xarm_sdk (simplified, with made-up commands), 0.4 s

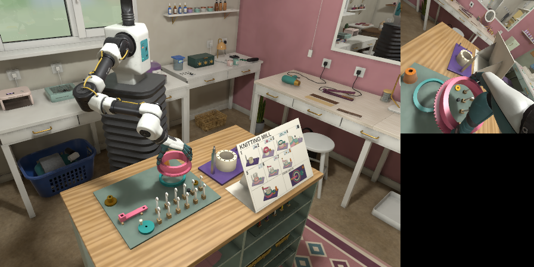R 400 -480 973, 0 0 -100, 74 67 0, 96, tips 16 -22 118, 21 115 119, 4 115 121, -13 111 120, -27 105 102. Base. Camera 749 -1390 1672, -22 84 -51, 96 26 2
arm.set_servo_cartesian([400.0, -479.9, 972.6, 180.0, -0.3, 131.9])
arm.set_gripper_position(850)
arm.move_thumb(16.1, -21.8, 118.0)
arm.move_index(21.3, 114.7, 119.3)
arm.move_middle(3.7, 114.7, 120.8)
arm.move_ring(-12.5, 111.3, 119.9)
arm.move_little(-27.5, 105.0, 101.7)
base.move(0.0, 0.0, 0.0)

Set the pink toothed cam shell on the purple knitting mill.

arm.set_servo_cartesian([473.7, -418.5, 1017.2, 179.7, -0.1, 127.7])
arm.move_thumb(11.5, -7.6, 122.1)
arm.move_index(20.2, 99.7, 124.3)
arm.move_middle(4.7, 106.9, 121.8)
arm.move_ring(-11.8, 105.8, 121.7)
arm.move_little(-27.7, 106.6, 101.3)
base.move(0.1, 0.0, 0.0)
